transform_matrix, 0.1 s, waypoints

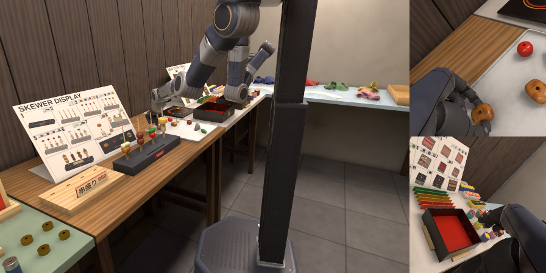R 41 -560 253, 15 -31 -94, 40 -85 34, 96, tips 15 -12 123, 21 106 124, 4 106 125, -13 107 122, -28 104 102. L 497 -240 22, -11 -13 -99, -79 61 1, 12, tips 15 -27 124, 16 -64 125, 7 -44 65, -10 -41 58, -21 -40 52. Base. Camera 40 967 497, 16 -91 -39, -99 -17 -1
right matrix: 0.906 0.396 0.146 0.041 0.422 -0.852 -0.310 -0.560 0.002 0.342 -0.940 0.253; gripper: 0.096; thumb: 0.015 -0.012 0.123; index: 0.021 0.106 0.124; middle: 0.004 0.106 0.125; ring: -0.013 0.107 0.122; little: -0.028 0.104 0.102
left matrix: -0.601 -0.792 -0.109 0.497 -0.781 0.610 -0.130 -0.240 0.170 0.007 -0.985 0.022; gripper: 0.012; thumb: 0.015 -0.027 0.124; index: 0.016 -0.064 0.125; middle: 0.007 -0.044 0.065; ring: -0.010 -0.041 0.058; little: -0.021 -0.040 0.052
base: 0.000 0.000 0.000

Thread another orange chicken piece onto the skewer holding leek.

right matrix: 0.903 0.403 0.146 0.041 0.429 -0.849 -0.309 -0.560 -0.001 0.342 -0.940 0.253
left matrix: -0.601 -0.792 -0.107 0.499 -0.781 0.610 -0.132 -0.236 0.170 0.005 -0.985 0.053; gripper: 0.000; thumb: 0.016 -0.038 0.122; index: 0.017 -0.054 0.123; middle: 0.007 -0.045 0.063; ring: -0.010 -0.041 0.057
base: 0.000 0.000 -0.001
